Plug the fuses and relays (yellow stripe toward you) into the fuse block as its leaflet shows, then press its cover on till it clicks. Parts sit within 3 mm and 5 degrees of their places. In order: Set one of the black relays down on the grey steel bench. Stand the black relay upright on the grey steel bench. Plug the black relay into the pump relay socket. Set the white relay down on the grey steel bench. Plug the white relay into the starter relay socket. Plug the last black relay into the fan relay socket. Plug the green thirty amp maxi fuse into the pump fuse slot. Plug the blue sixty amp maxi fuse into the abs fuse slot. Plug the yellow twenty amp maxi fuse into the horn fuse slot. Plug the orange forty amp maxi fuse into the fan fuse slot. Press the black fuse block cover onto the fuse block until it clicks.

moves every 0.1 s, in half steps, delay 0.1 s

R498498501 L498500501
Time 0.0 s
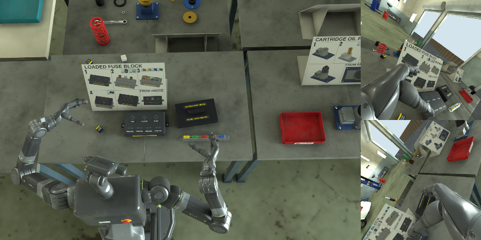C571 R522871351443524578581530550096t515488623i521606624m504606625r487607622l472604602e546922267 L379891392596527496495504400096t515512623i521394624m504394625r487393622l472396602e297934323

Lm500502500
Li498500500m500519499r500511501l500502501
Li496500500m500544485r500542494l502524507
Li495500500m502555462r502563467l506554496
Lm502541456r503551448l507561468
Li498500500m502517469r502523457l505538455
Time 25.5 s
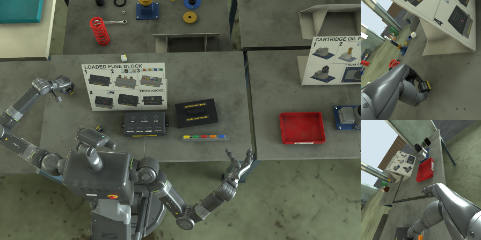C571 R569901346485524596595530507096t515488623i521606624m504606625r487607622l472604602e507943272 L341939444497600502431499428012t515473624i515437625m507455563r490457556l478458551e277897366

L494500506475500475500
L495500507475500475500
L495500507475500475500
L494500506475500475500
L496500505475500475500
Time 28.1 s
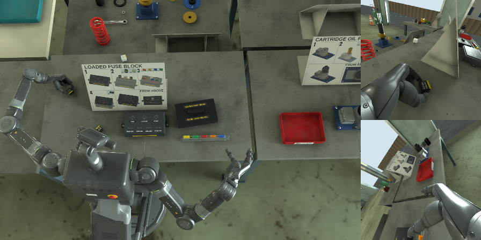C571 R569901346485524596595530507096t515488623i521606624m504606625r487607622l472604602e507943272 L340942445552568449430499428017t516477624i515433626m507455563r490457556l478458551e285907378

L500490500t500506500i500491500r500502506l501502505
L500474500i500495500m500500506r500501504l501501503
L500458500500498500500m499500506r500502507l501502505
L499464498501486502500
L497480495500472504500m500500503r500501504
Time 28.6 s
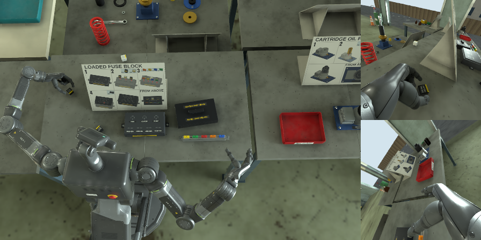C571 R569901346485524596595530507096t515488623i521606624m504606625r487607622l472604602e507943272 L340935445553569450432499427028t515483624i515423626m506456572r490460563l478461557e284905378

L496490493500466504500t500499500r500500502l500500502
L496494493501464506500
L498496492499462507500e471480445
L498496492498462505500
L499496494500462504500
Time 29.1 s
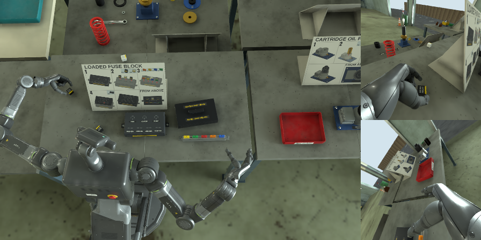C571 R568901346485524596595530507096t515488623i521606624m504606625r487607622l472604602e507943272 L339933444562572469460496409028t516483624i515423626m506456574r490460566l478461560e276902365

L499498494501462506500
L501498493501464506500
L501496493499462507500
L499496494498462505500
L499498494498462505500
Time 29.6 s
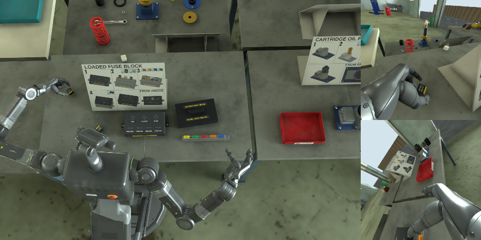C571 R568901346485524596595530507096t515488623i521606624m504606625r487607622l472604602e507943272 L339933442565576492494495400028t516483624i515423626m506456574r490460566l478461560e271899353

L501496493501462506500
L501496493501464506500
L501498493498462505500
L502496495498462505500
L501496497501462506500
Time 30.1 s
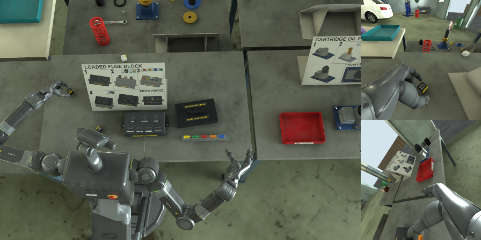C571 R569901346485524596595530507096t515488623i521606624m504606625r487607622l472604602e507943272 L339932440559579514529495405028t516483624i515423626m506456574r490460566l478461560e270897347

L501496497501462506500
L502496495498462505500
L502496495498462505500
L503498496500466504500
L501498497500472504500e510494531
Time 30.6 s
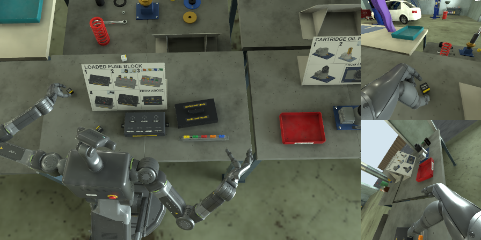C571 R569901346485524596595530507096t515488623i521606624m504606625r487607622l472604602e507943272 L339931439546582534561498421028t516483624i515423626m506456574r490460566l478461560e271898352

L502498499500480504500
L502498499499486503500
hold
hold
hold
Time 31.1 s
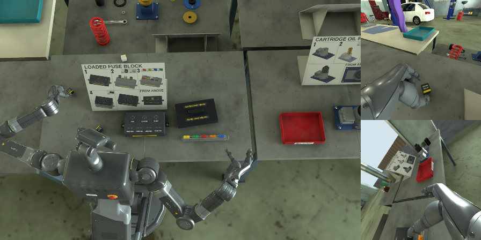C571 R569901346485524596595530507096t515488623i521606624m504606625r487607622l472604602e507943272 L339931439539583540572500430028t516483624i515423626m506456574r490460566l478461560e273897358

L501514515
L504526528
L502534524
L500534513
L500530504
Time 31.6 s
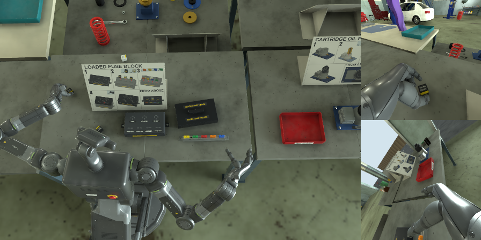C571 R569901346485524596595530507096t515488623i521606624m504606625r487607622l472604602e507943272 L340936443539583540571500430028t516483624i515423626m506456574r490460566l478461560e274898361

L500524500
L500512500
hold
L499500503
hold
Lt500498500i500504500
Lt500495500i500506500
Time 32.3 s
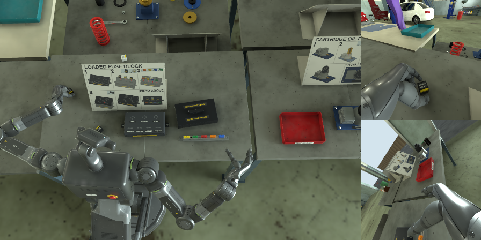C571 R569901346485524596595530507096t515488623i521606624m504606625r487607622l472604602e507943272 L340940443539583540571500430028t516482624i515423626m506456574r490460566l478461560e274900361

Li500506500
Lt500496500i500506500
Lt500496500i500506500
Li500506500
Lt499496500i500506500
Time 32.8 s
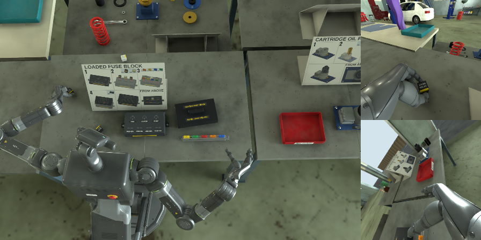C571 R569901346485524596595530507096t515488623i521606624m504606625r487607622l472604602e507943272 L340940443539583540571500430017t516476624i515433626m507456574r490460566l478461560e274900361

Lt499496500i500507500
Lt500494499i501508498
Lt502481494i503520492m500500498r500499498l501500498
Lt504468488i506531485m500500497r500500497
Lt504464485i506533483m500500497l501499497
